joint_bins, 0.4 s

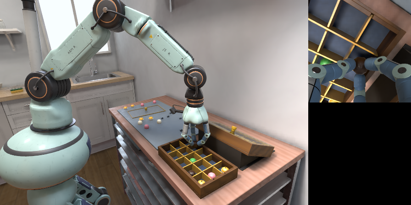R joints 39 41 89 6 45 -42, 420 -351 61, -1 0 -100, 100 -2 -1, 17, tips 0 -15 146, 15 9 146, -15 8 147. Torso joints 279. Base. Camera 28 -789 425, 44 84 -32, 87 -48 -8

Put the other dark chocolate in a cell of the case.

128 132 129 129 123 128 4 128 128 128 128 128 128 128 128 128 128 128 128 128
